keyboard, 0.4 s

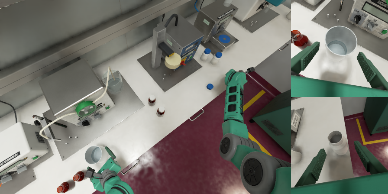R 614 760 474, 59 64 49, 64 0 -77, 76. L -224 702 -28, -57 68 46, 63 0 78, 104. Base. Camera 822, 0 92 39, 100 0 0

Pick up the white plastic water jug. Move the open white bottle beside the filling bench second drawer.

R> d19 f24 w18 L> a26 f28 w20
